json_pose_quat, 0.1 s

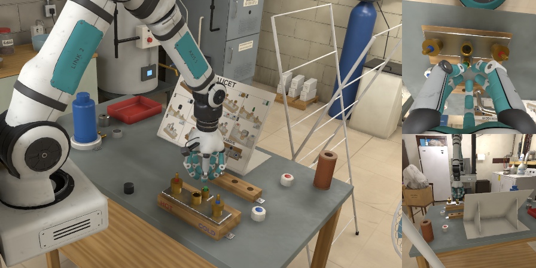R 529 31 976, 2 0 -100, 59 80 1, 26, tips 0 -21 147, 20 -7 146, 12 17 146, -12 17 147, -20 -6 147. Base. Camera -124 -728 1609, 57 69 -45, 79 -61 6
{"arm": {"position": [0.529, 0.031, 0.976], "rotation": [0.009, 0.313, 0.950, 0.004], "gripper": 0.026, "thumb": [0.000, -0.021, 0.147], "index": [0.020, -0.007, 0.146], "middle": [0.012, 0.017, 0.146], "ring": [-0.012, 0.017, 0.147], "little": [-0.020, -0.006, 0.147]}, "base": [0.000, 0.000, 0.000]}

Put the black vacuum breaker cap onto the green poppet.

{"arm": {"position": [0.517, 0.059, 1.001], "rotation": [0.035, 0.249, 0.968, 0.014], "index": [0.020, -0.006, 0.147], "middle": [0.012, 0.018, 0.146], "little": [-0.021, -0.007, 0.147]}}
